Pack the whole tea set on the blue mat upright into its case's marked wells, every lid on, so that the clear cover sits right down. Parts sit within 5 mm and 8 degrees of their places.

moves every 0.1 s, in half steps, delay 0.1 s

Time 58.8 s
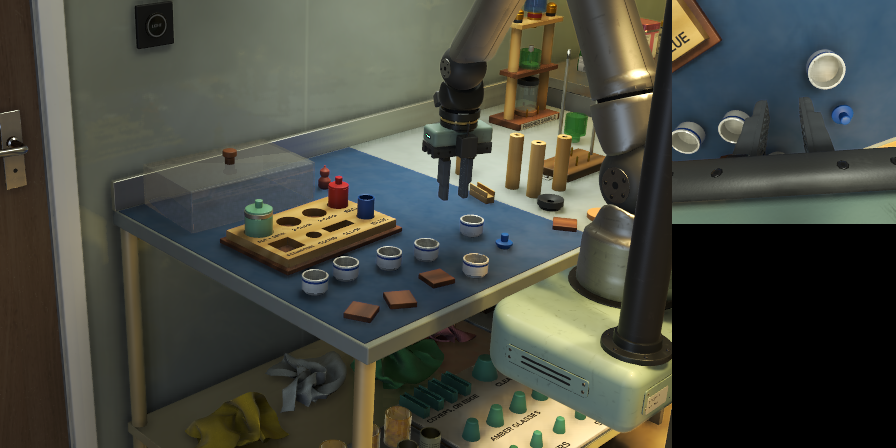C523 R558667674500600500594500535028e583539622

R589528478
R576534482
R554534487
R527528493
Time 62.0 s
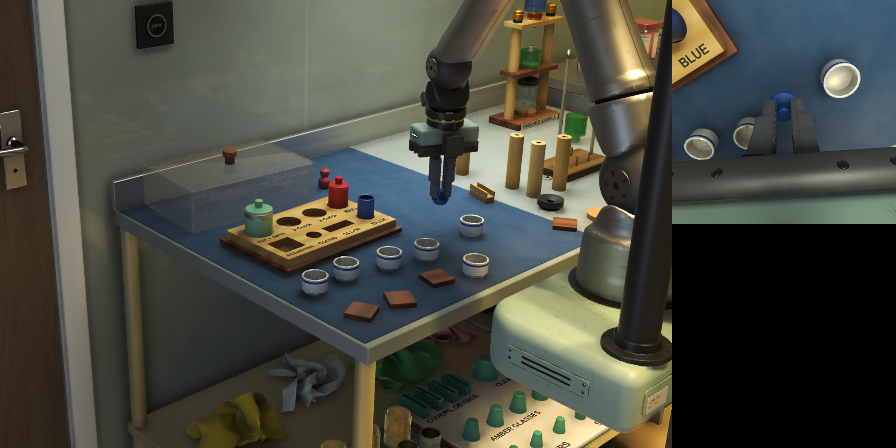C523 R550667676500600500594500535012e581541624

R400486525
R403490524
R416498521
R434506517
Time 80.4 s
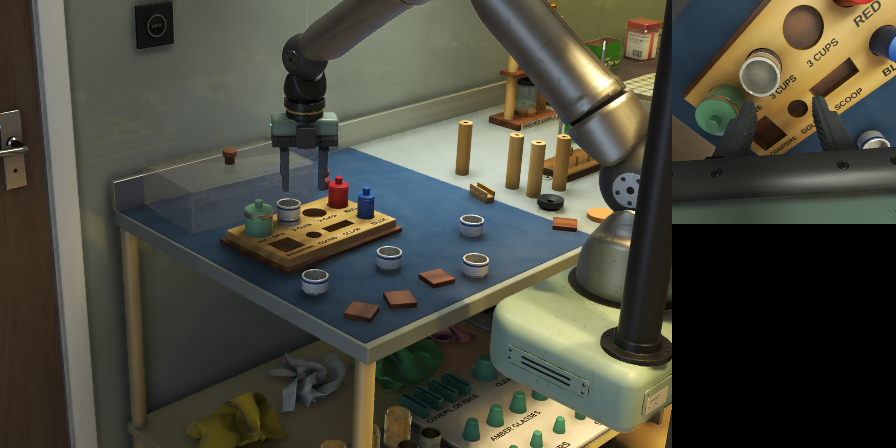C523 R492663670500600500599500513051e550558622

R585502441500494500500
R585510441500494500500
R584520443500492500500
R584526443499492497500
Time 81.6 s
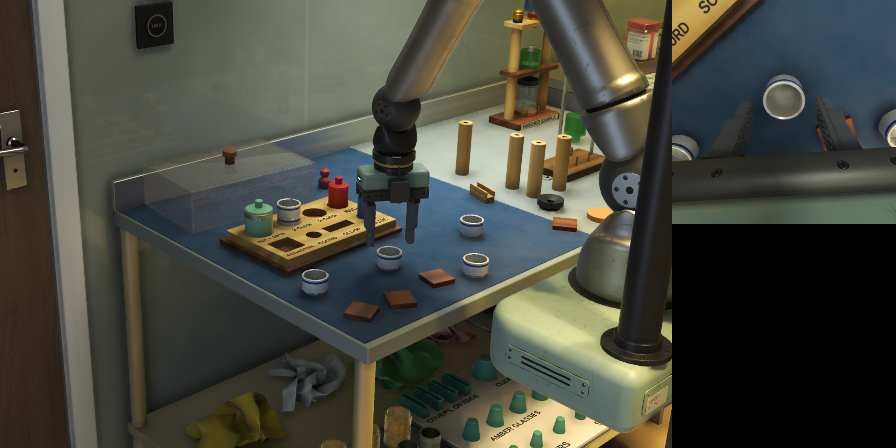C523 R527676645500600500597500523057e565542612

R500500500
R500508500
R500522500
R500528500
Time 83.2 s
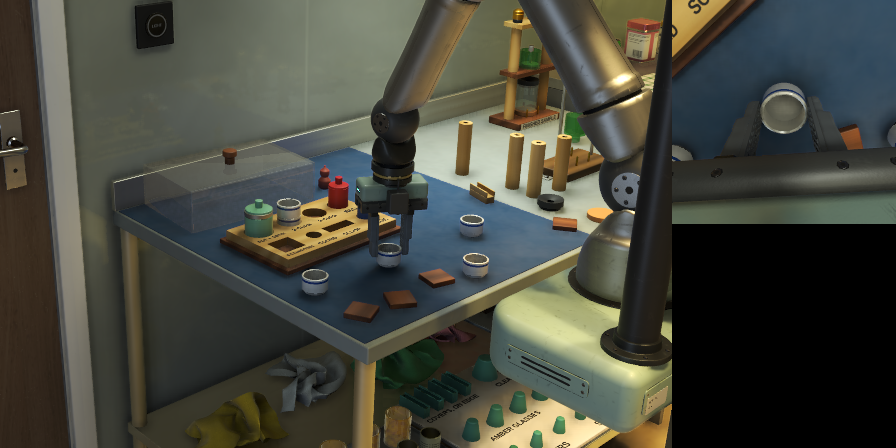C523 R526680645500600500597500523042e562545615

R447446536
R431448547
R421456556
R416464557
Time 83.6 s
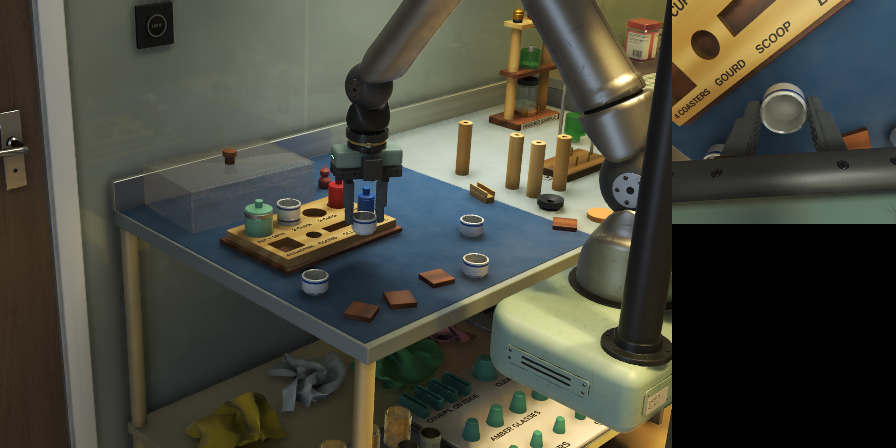C523 R514669654500600500597500523042e563544614

R415470559
R413478558
R416486557
R424494551
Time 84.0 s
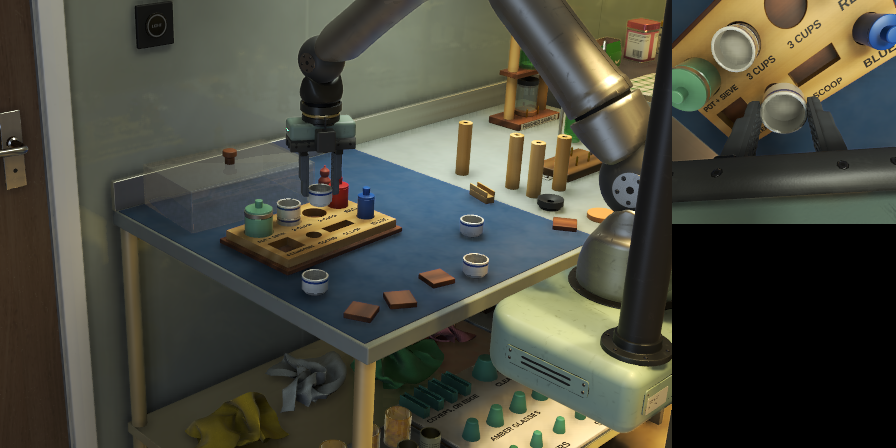C523 R497663666501600499597499523042e554553619

R439500541
R463508524
R484514512
R495510504
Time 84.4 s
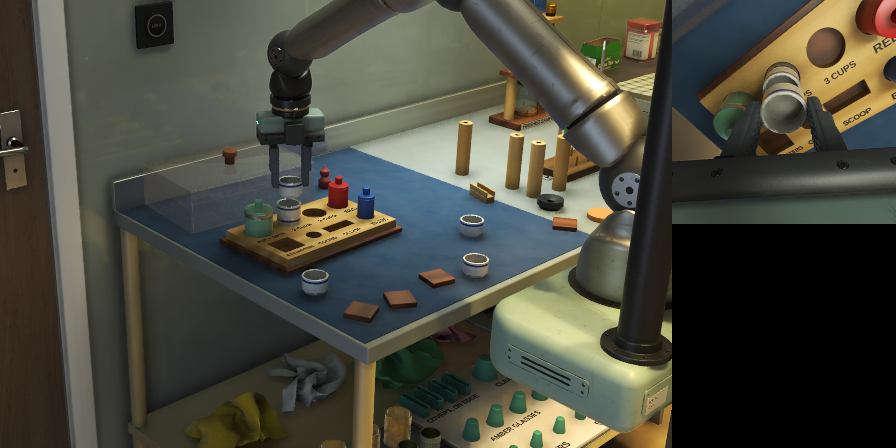C523 R484663675500600500597500523042e546563625

hold
hold
R501506498
R501514498
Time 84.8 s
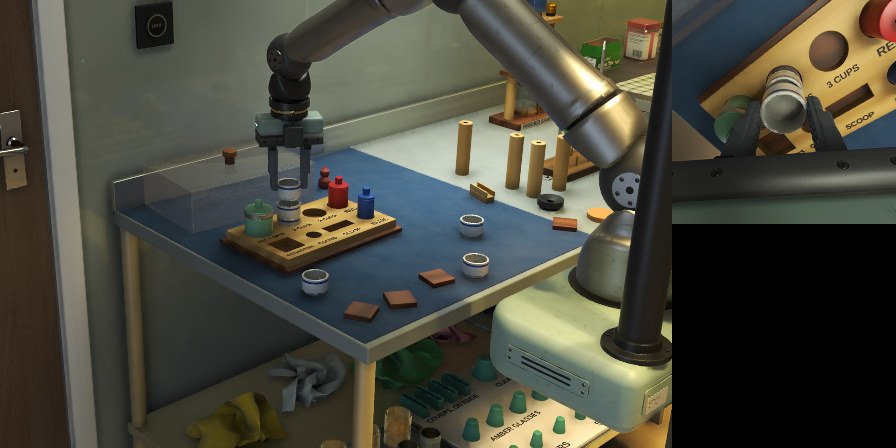C523 R484664676500600500597500523042e546564625

R501516498
R500516500
R500512500
hold
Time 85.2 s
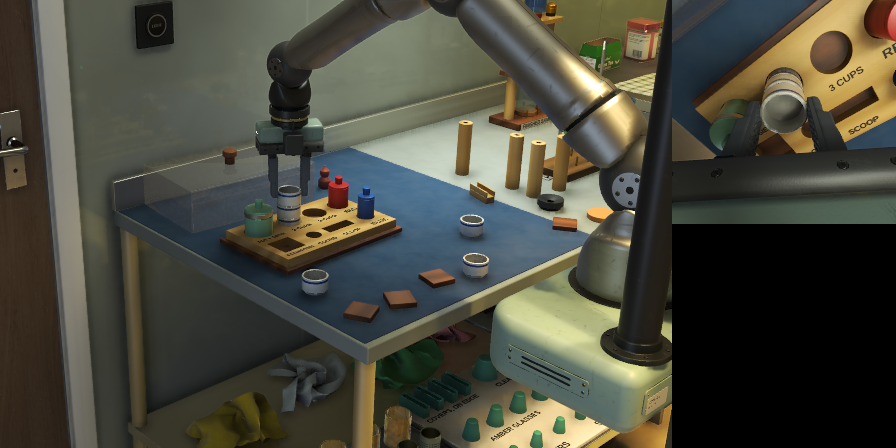C523 R484668676500600500597500523042e545565626

hold
hold
R500502500500500500510
hold
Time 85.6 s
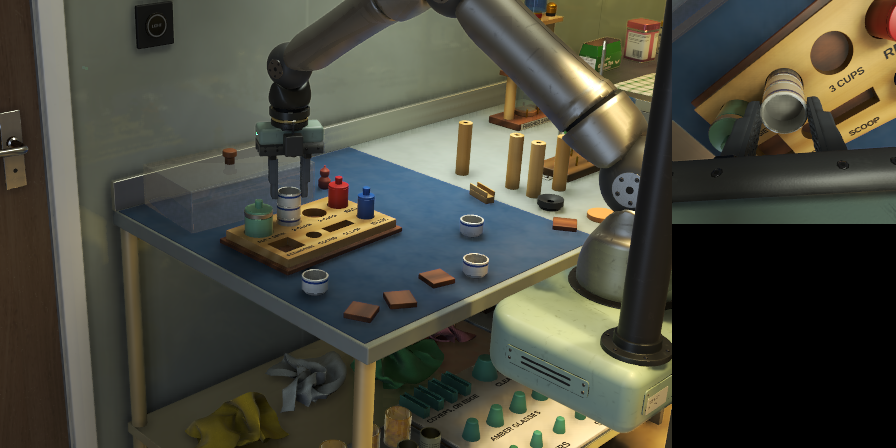C523 R484668676500600500597500523042e545565626

hold
hold
R500498500
R500486500
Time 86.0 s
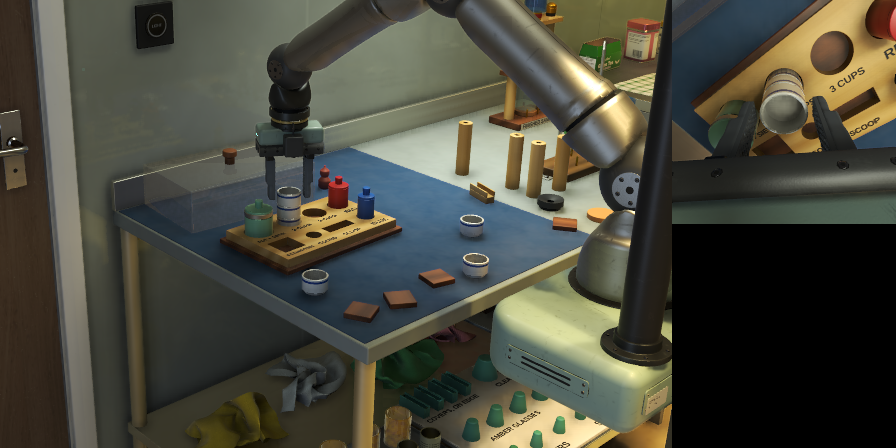C523 R484669676500600500597500523052e545565626

R501476498
R505474484
R509478466
R515486439
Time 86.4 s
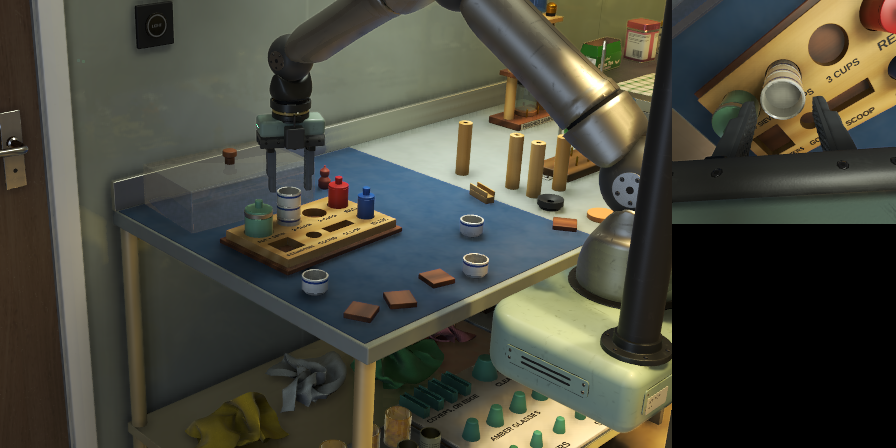C523 R484664673500600500597500523052e546563624

R521494417500500500505
R524502403
R525508401
R524512400
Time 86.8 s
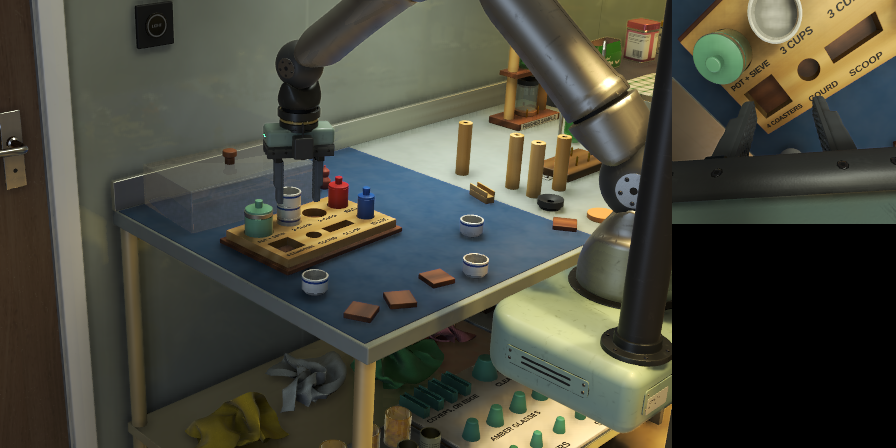C523 R488663657500600500597500523052e550553615

R523516402
R523524405
R524528407
R520534422
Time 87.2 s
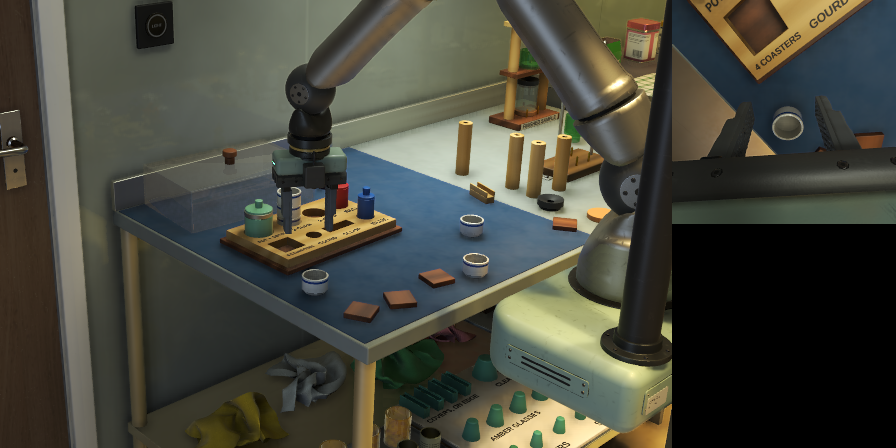C523 R494668632500600500597500523057e553547604

R515538439
R509534466
R504524486
R499512497
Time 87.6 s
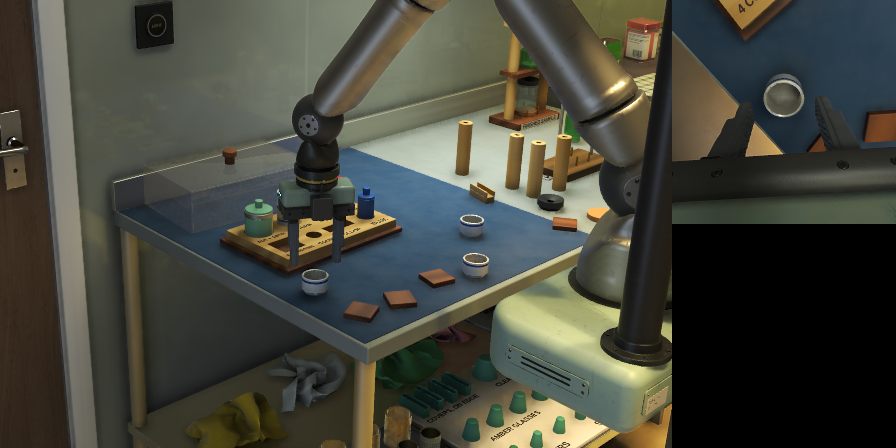C523 R496675621500600500597500523057e551547599

R500504500
hold
hold
R499514502
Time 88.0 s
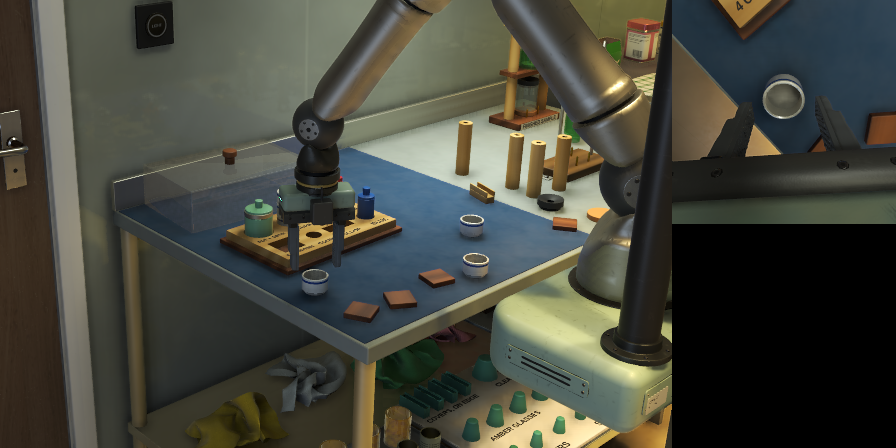C523 R496676621500600500597500523057e551548600

R499528502
R500530500
R500520500
R500512500
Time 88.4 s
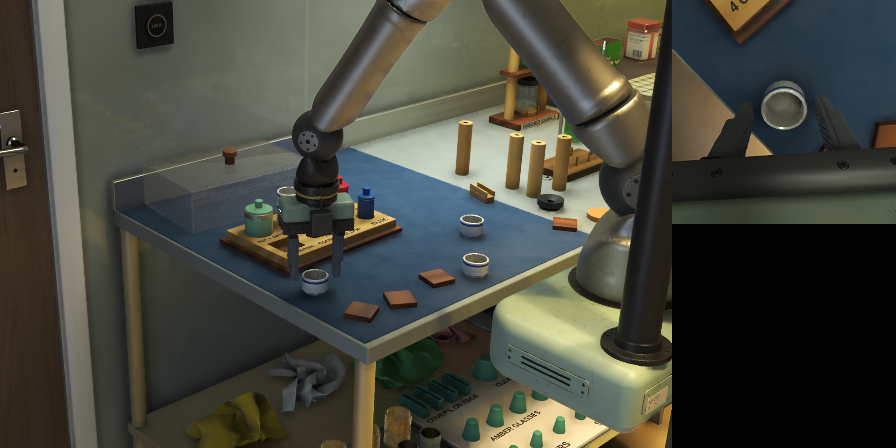C523 R496681621500600500597500523057e548550601

hold
R500502500
R500500500500500500481
R500500500
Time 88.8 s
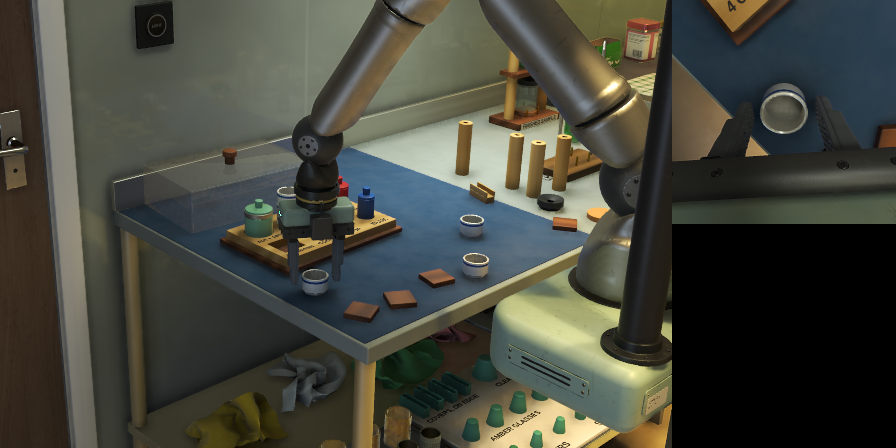C523 R496683621500600500597500523057e547551601

hold
hold
R500498500
R500484500
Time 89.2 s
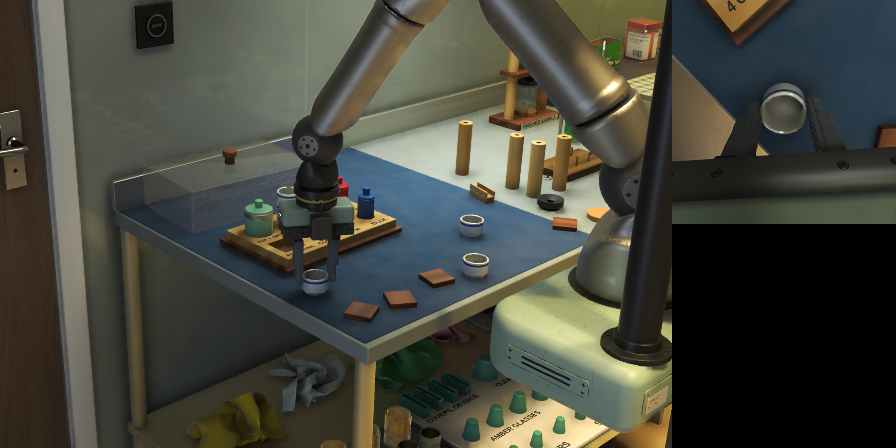C523 R496682621500600500597500523041e547551601

R500466504500502500500
R500444523500504500500e533474508
R499428546500508500500
R498428566500510500500
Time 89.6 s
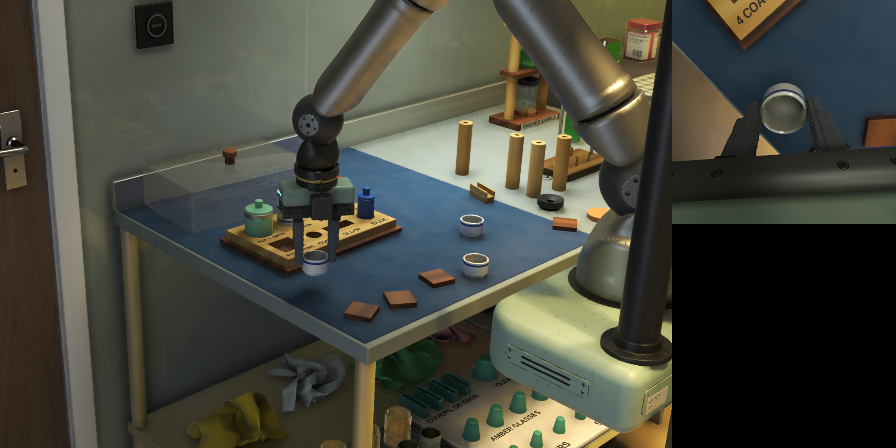C523 R496675623500600500598500521041e551548601

R496438579500508500500
R495448592500508500500
R496458597500508500500
R497468600500508500500
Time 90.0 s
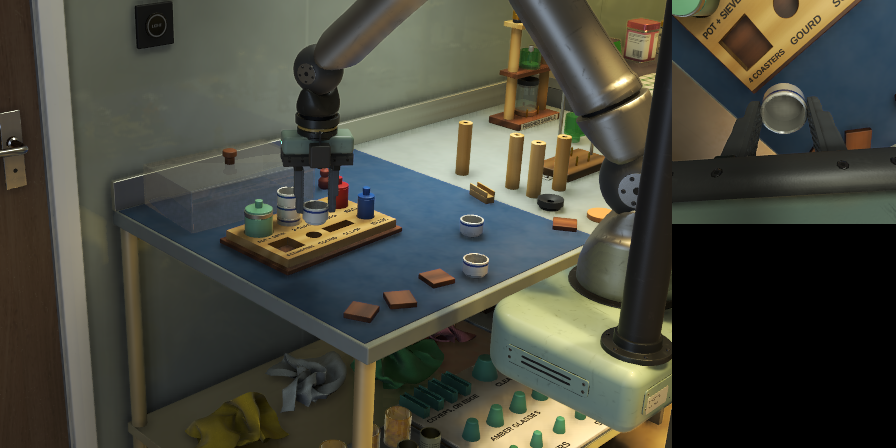C523 R496659643500600500599500514041e557545606

R495474604500508500500
R495482604500508500500
R496490606502510501500
R497502605502510501500
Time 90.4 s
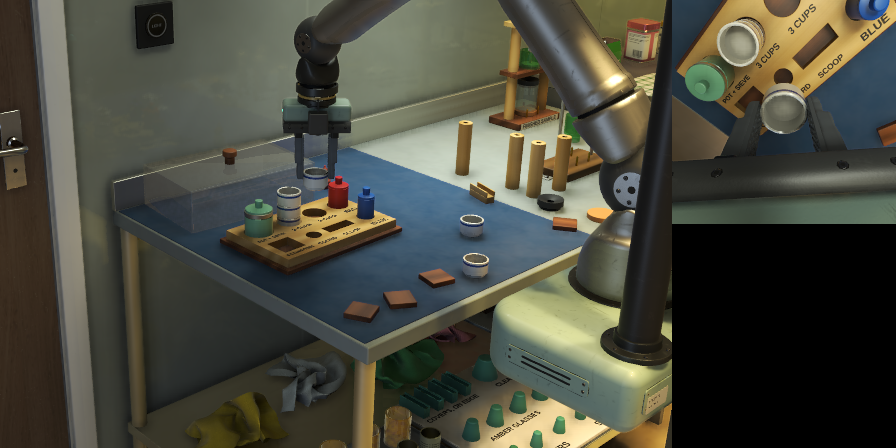C523 R495655663500600499600500508041e556549616

R496516597500508500500
R496536574500506500500
R498550547502506501500
R499562522502506501500
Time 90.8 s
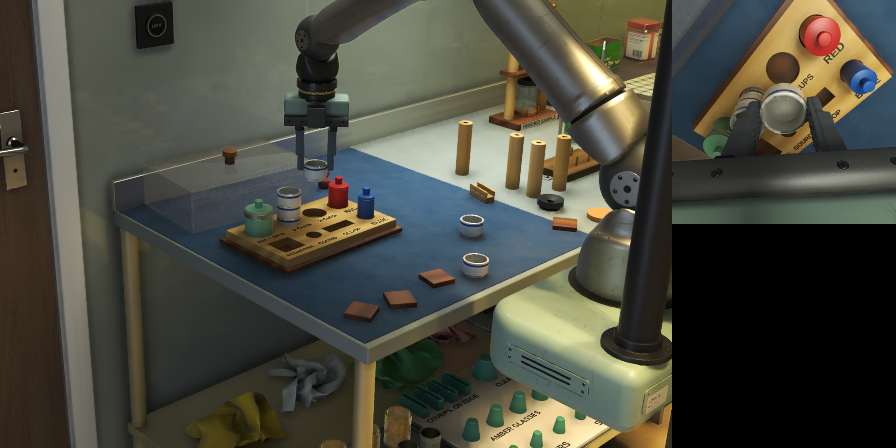C523 R495658684500600499600500502041e552559627

R500568504500506500500
R501556498
R501534498500502500500
R500514500
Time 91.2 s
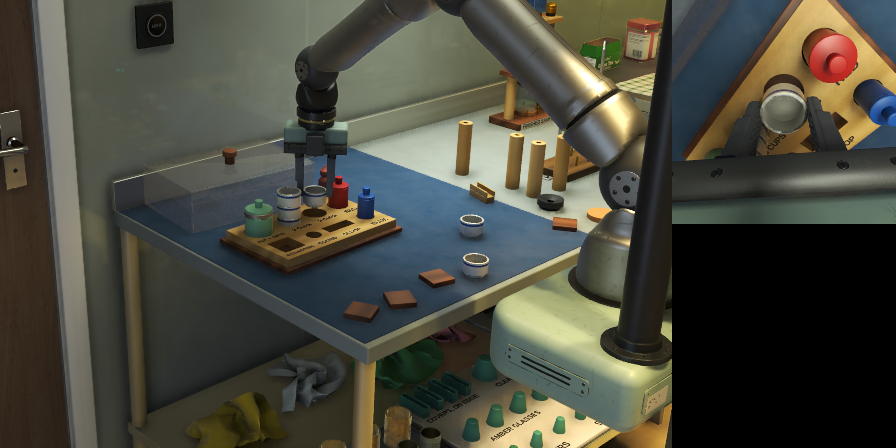C523 R495673687500600500600500498041e548566631

hold
hold
hold
R498508499
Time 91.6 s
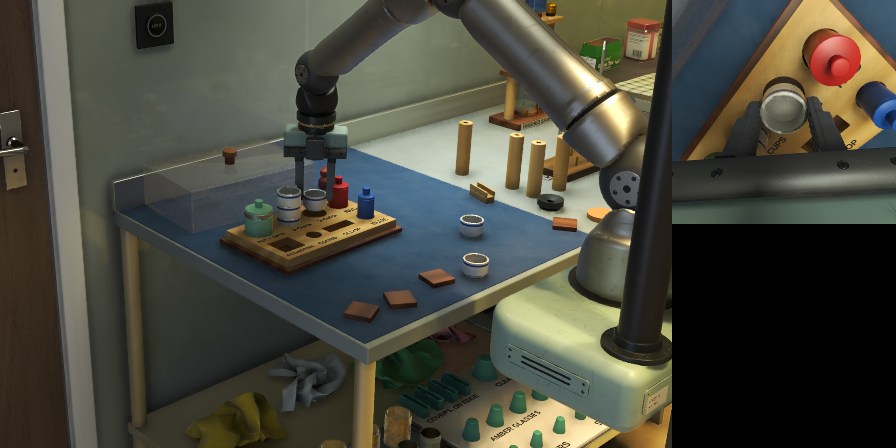C523 R495674687500600500600500497041e548567632

R498514499
R500518500
R501518498
R500518500
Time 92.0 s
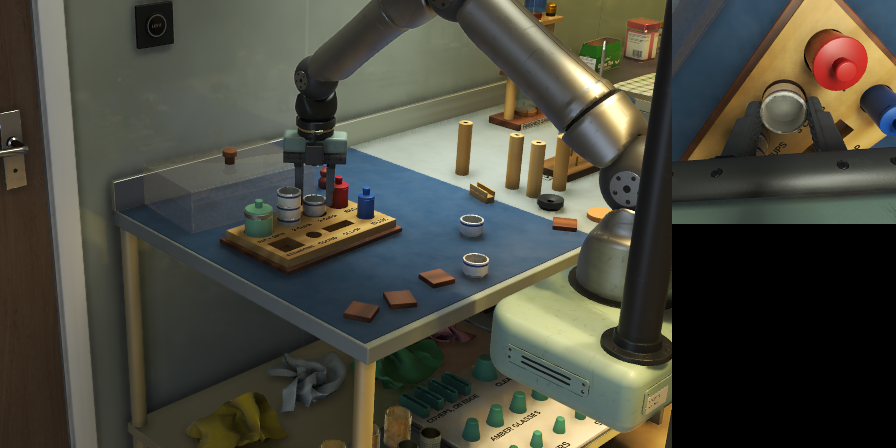C523 R495677687500600500600500497041e547568632

R500516500
R500510500
R500506500
hold
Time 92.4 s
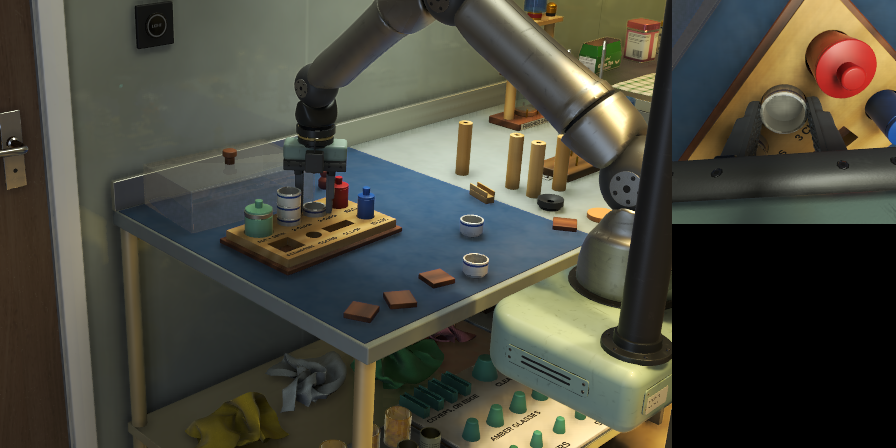C523 R495680687500600500600500497041e546570633

hold
R500502500500500500510
hold
hold
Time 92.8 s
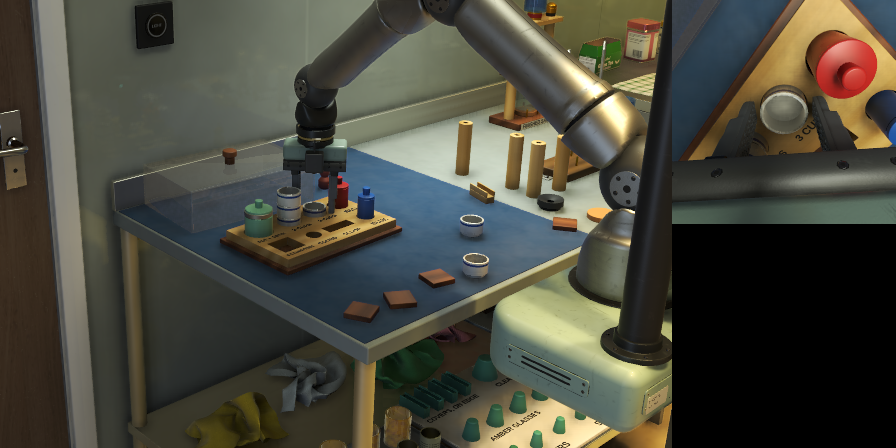C523 R495680687500600500600500497051e546570633

hold
R500492500
R500478500
R509458501
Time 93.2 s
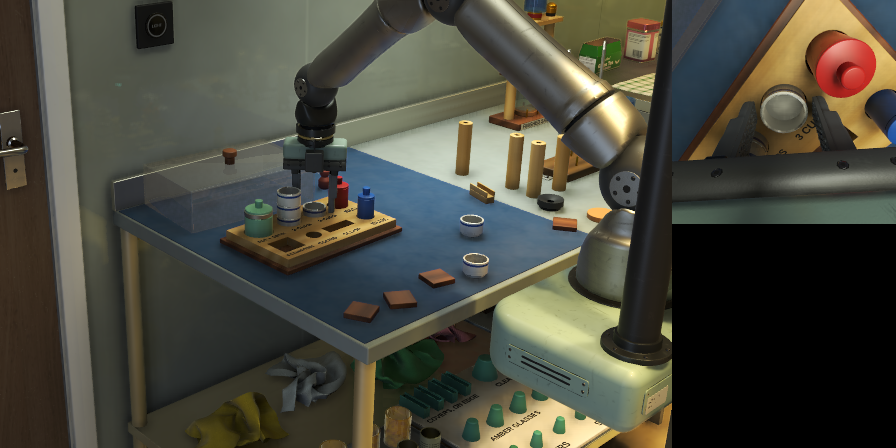C523 R495679687500600500600500497051e546570633

R523434500
R545428498
R569436496
R588450496
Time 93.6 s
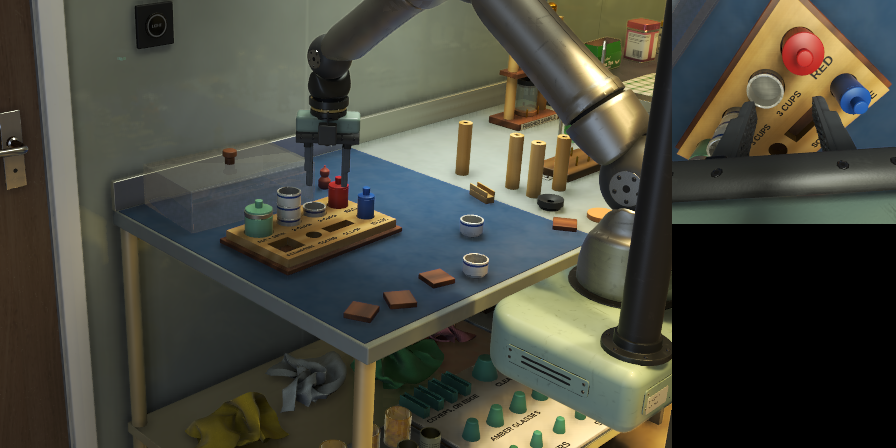C523 R502665687500600500600500497051e552561630

R595462495
R598474495500500500506
R600484496
R603492495
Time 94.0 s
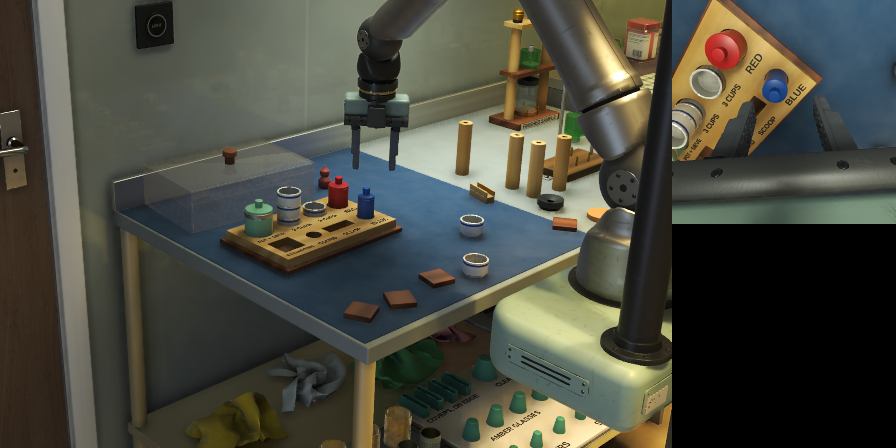C523 R524657685499600500600501497057e565548625

R603500495
R603508495
R601516497
R597528496
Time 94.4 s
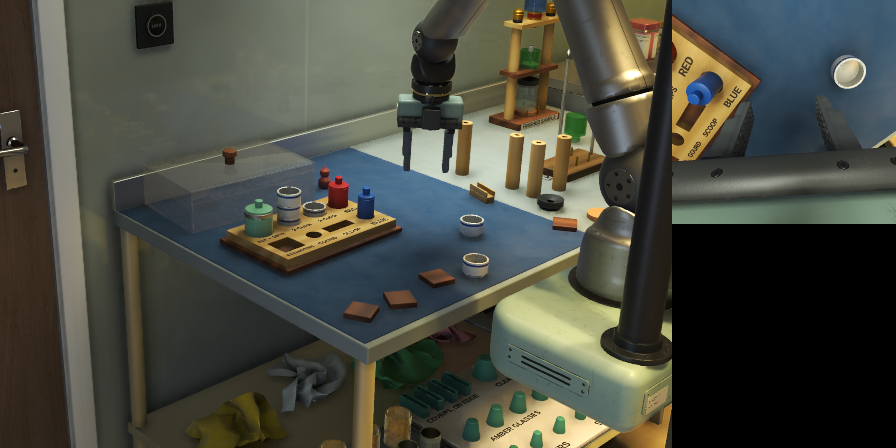C523 R547658684499600500600501497057e577541622

R591542495
R571554497
R543564497
R520558498
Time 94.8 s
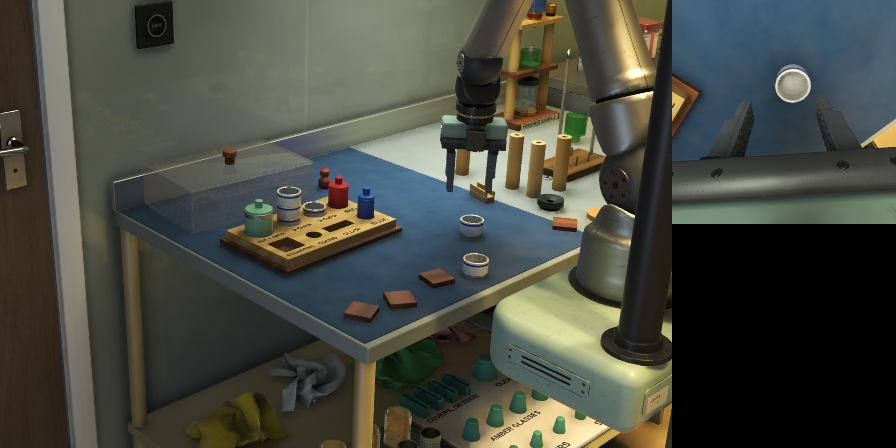C523 R564668683499600500600501497057e583541625

R507540500
R502522501
hold
hold
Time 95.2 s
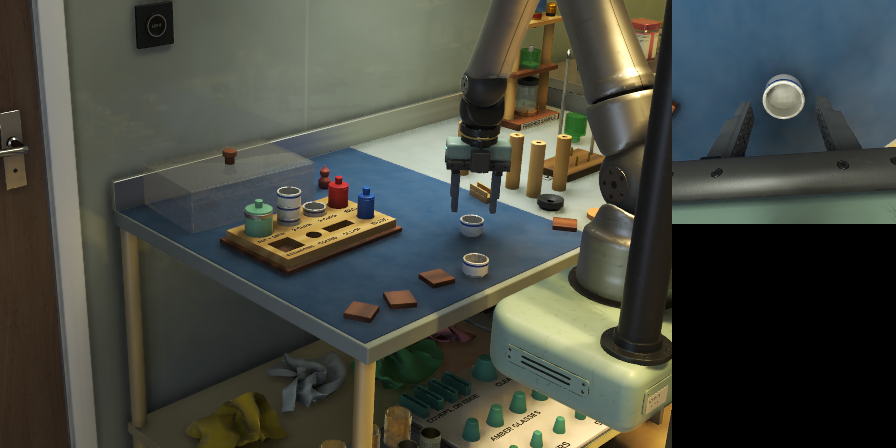C523 R566676683500600500600500497057e581544631

hold
R498514499
R498528499
R500528500
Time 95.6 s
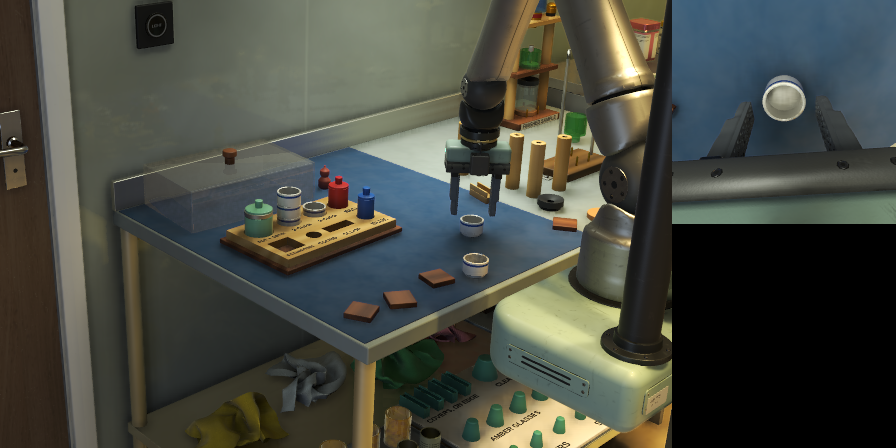C523 R566678682500600500600500497057e581545632

R500522500
R500514500
hold
R500500500
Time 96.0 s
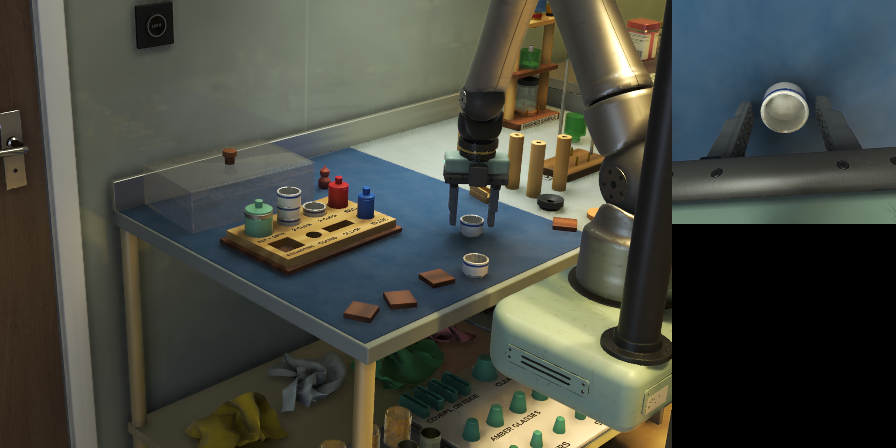C523 R566682682500600500600500497057e580548635

R500500500500500500480
hold
hold
hold
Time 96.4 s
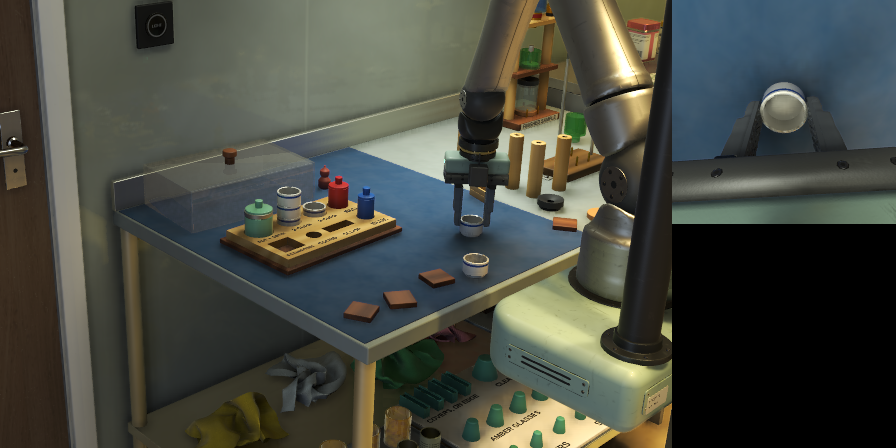C523 R566682682500600500600500497041e580548635

R500498500
R500486500
R496470500
R481448501
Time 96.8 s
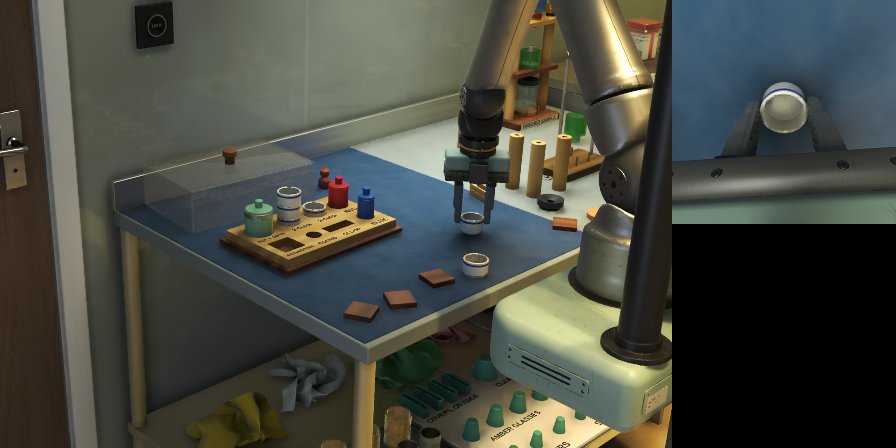C523 R566680682500600500600500497041e580547634

R464432502
R445430503
R429436503
R416448504
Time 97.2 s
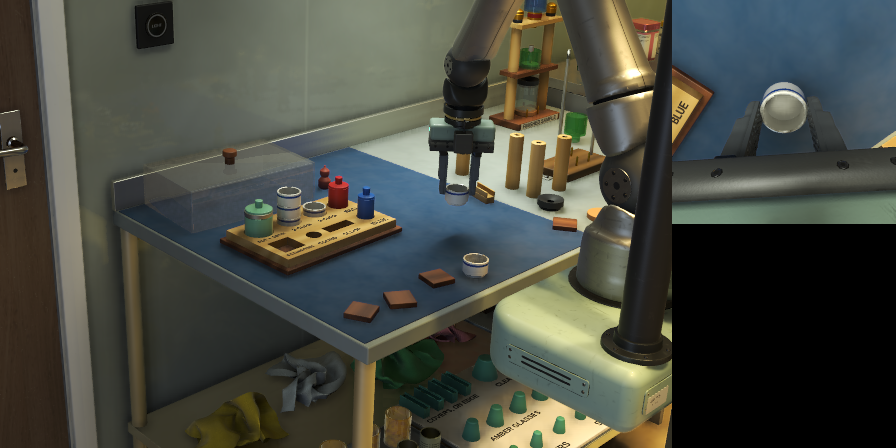C523 R556666683500600500600500497041e580542626

R409460505
R405472505
R403478504
R403484504
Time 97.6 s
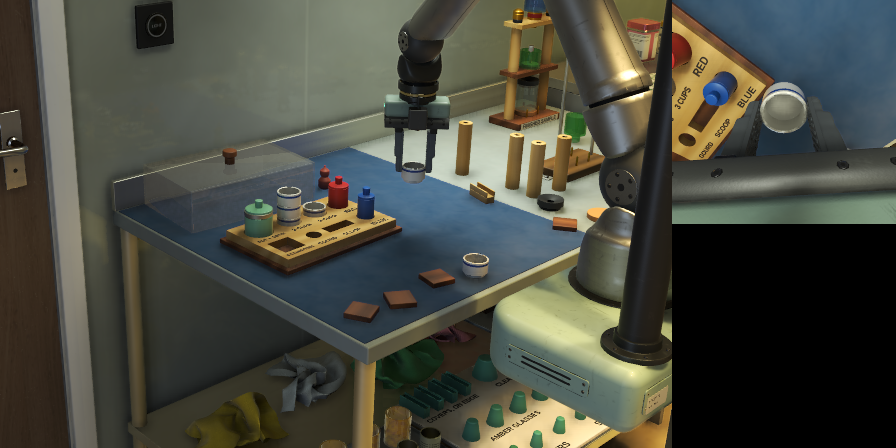C523 R538658684500600500600500497041e573543623

R402492505
R402502505
R402510505
R405522505
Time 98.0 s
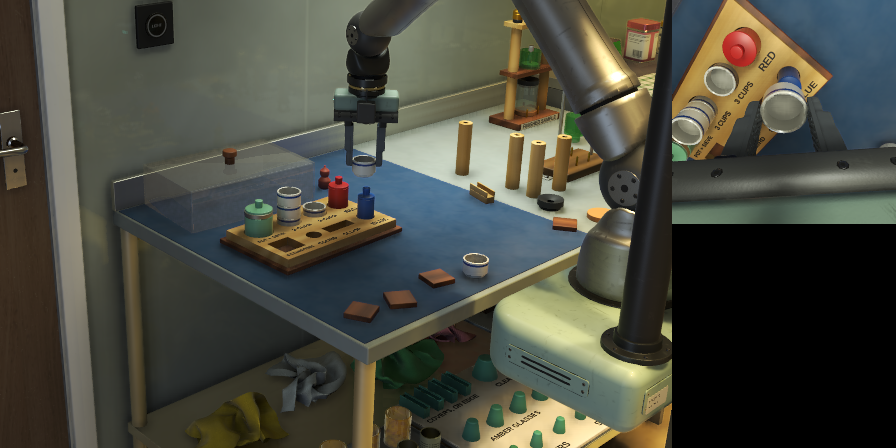C523 R514656686500600500600500497041e563549625

R412534504
R432546502
R457552503
R478542501
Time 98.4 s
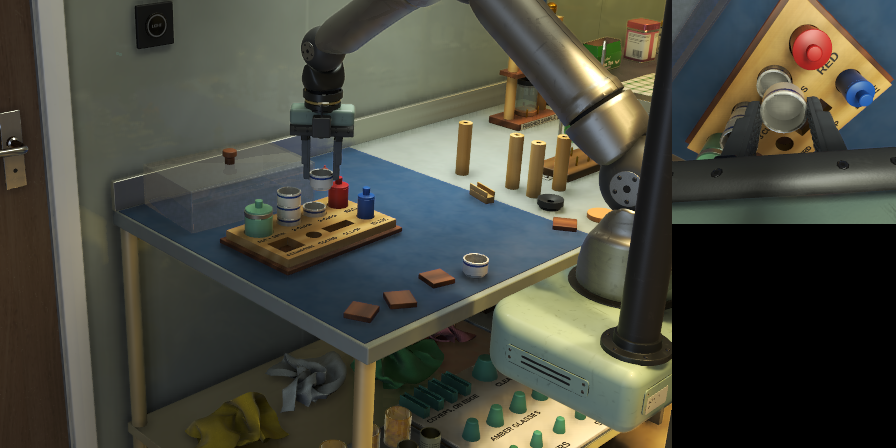C523 R498663687500600500600500497041e551561629

R493528500
hold
R503504499
hold
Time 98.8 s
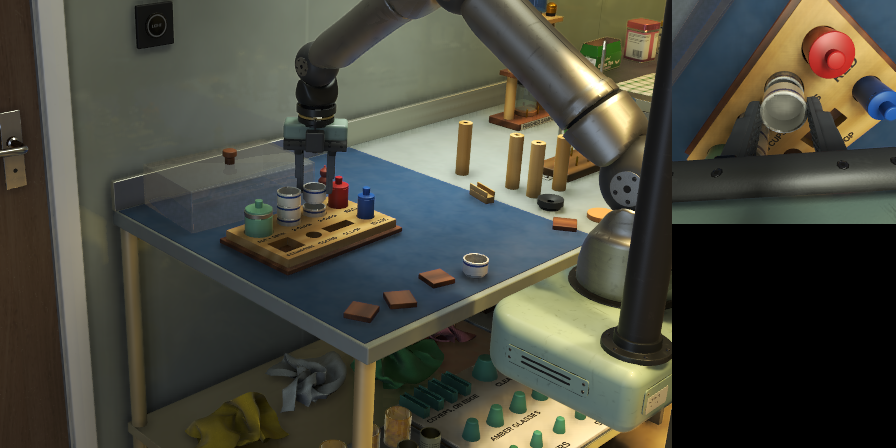C523 R495670687500600500600500497041e548565630

hold
R500506500
R500512500
R500516500
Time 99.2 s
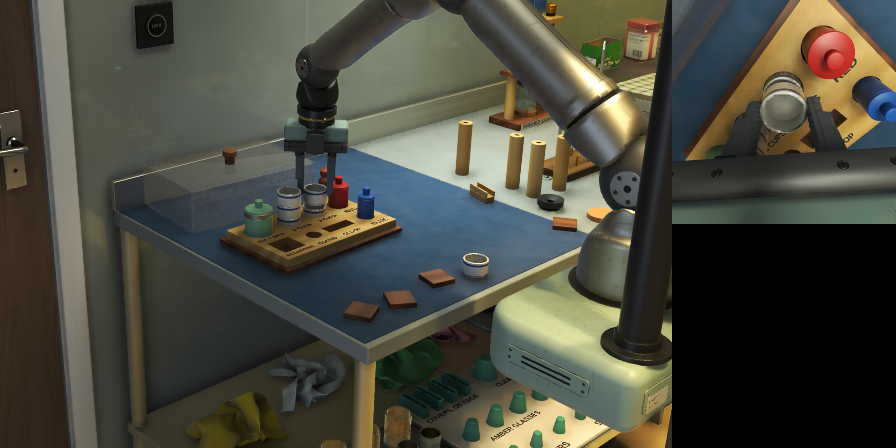C523 R495671687500600500600500497041e548565630

R500514500
R500510500
R500506500
hold
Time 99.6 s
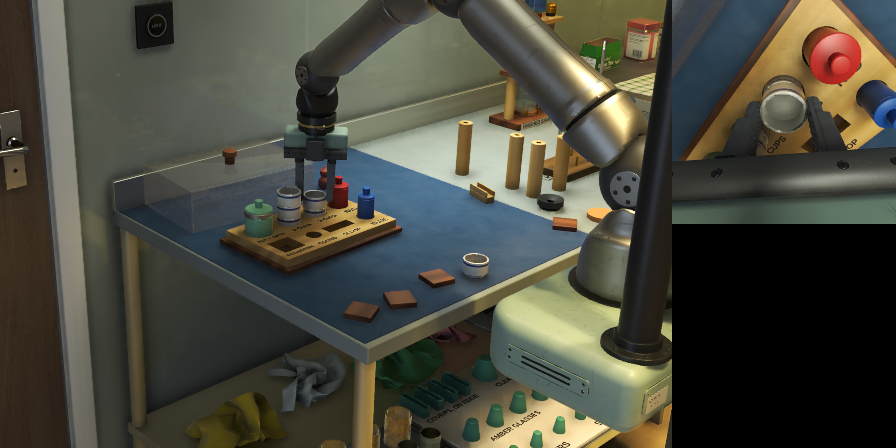C523 R495674687500600500600500497041e547567631

hold
R500502500501500498510
hold
hold
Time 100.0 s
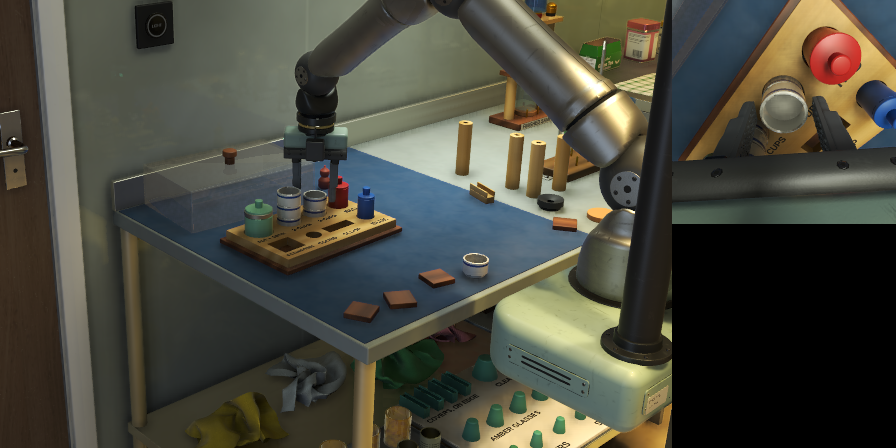C523 R495674687500600500600500497051e547567631

hold
R500492500
R500478500
R500462500
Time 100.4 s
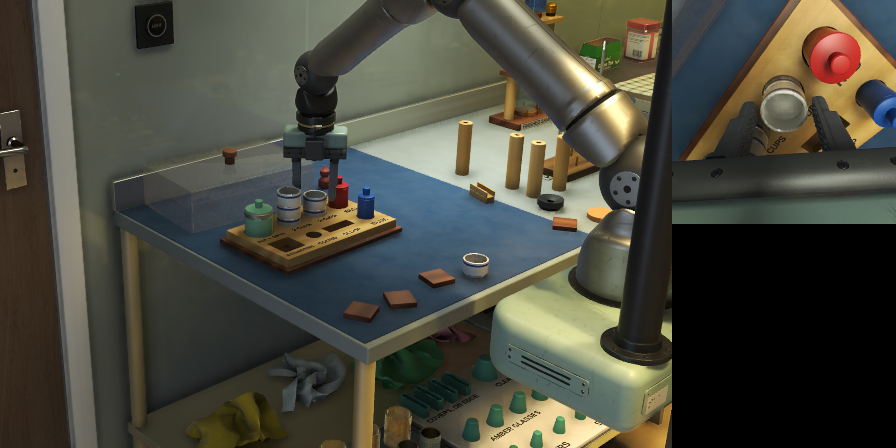C523 R495674687500600500600500497051e547567631

R500450500
R511454493
R527468481497500501500
R550480467497498501500
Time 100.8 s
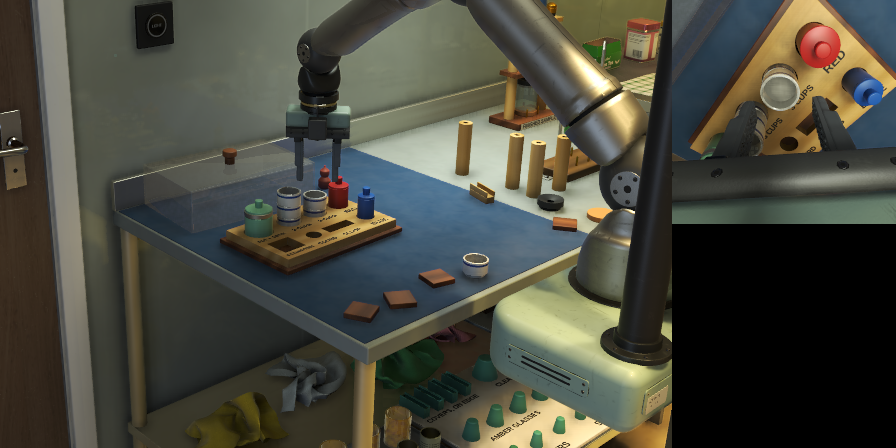C523 R496664686500600500600500497051e550561628

R571488454497496501500
R582494443496496500506
R584502443496496500500
R584504443496494500500
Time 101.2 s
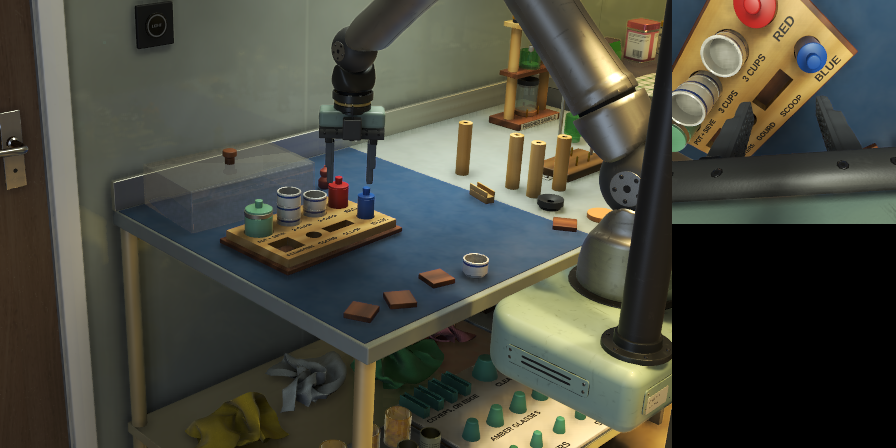C523 R510661676500600498600500499057e560550622

R586506444497494498500
R586508444497496498500
R584510443496496500500
R584514443496496500500
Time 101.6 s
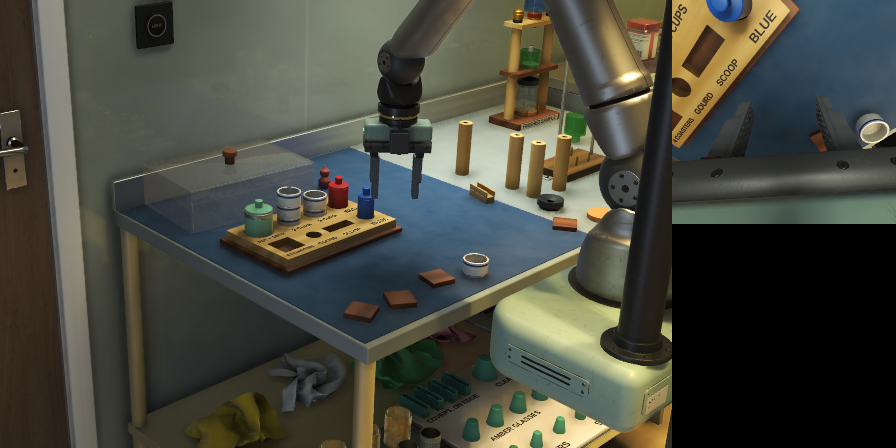C523 R531663661500600495600500504057e571541616

R586516444497496498500
R583520445497496498500
R583524445496496500500
R574530448496496500500
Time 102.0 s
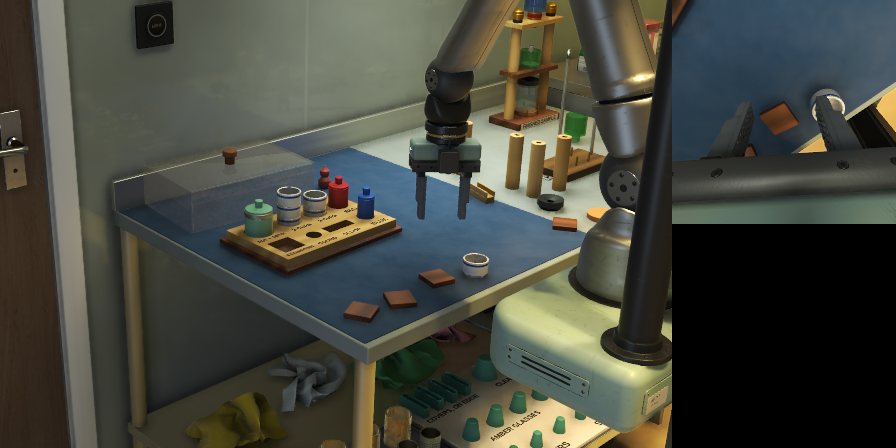C523 R550667648500600493600500507057e580535611

R562534457497496498500
R542534471497496498500
R521528487
R506520497498500499500
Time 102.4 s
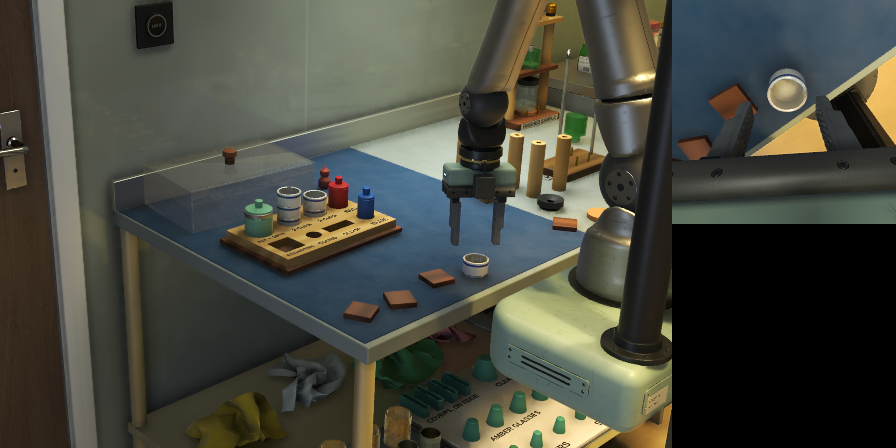C523 R562674640501600490600500510057e584534611

hold
hold
hold
R500514500
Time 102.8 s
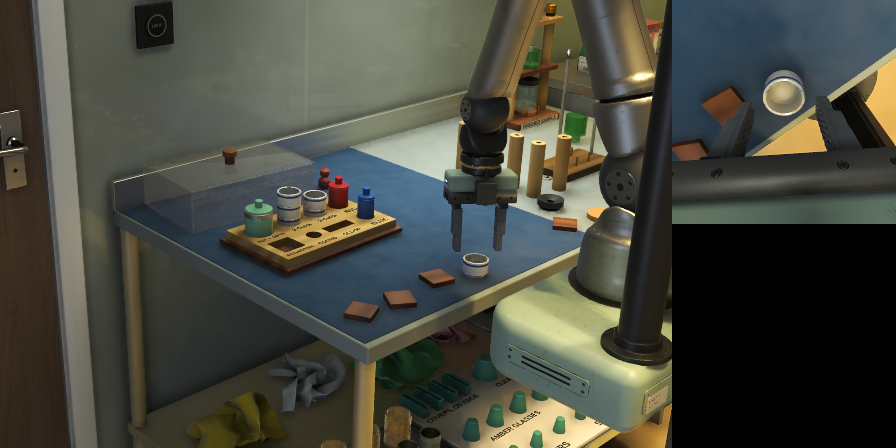C523 R562676640501599490600500510057e582536613

R500528500
R500530500
R500524500
R502514501
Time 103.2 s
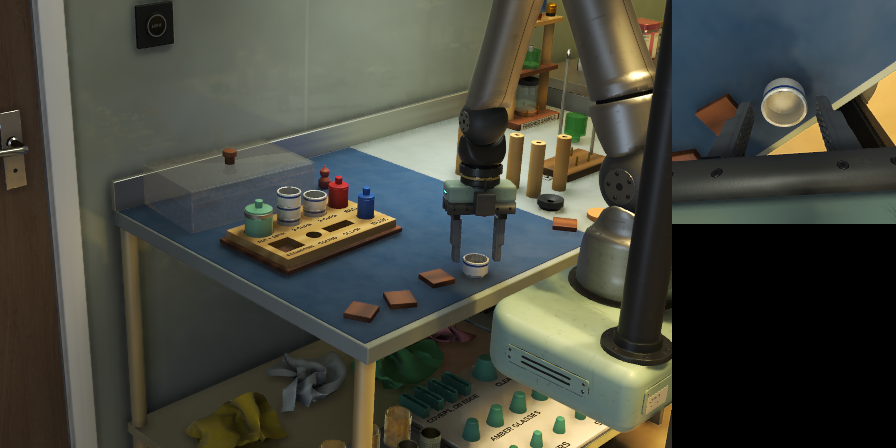C523 R562681640501599490600500510057e579538618

hold
R500500500
R498500499500500500480
hold
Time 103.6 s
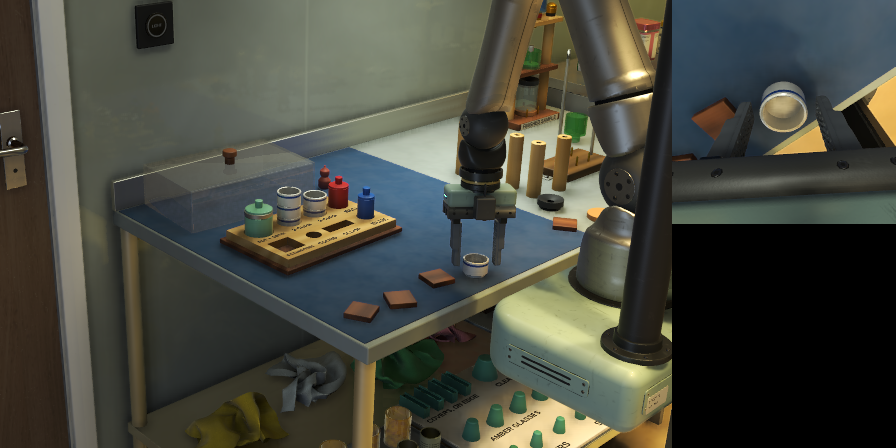C523 R563682640501599490600500510057e579539619

R500500500
hold
R500498500
R499486502
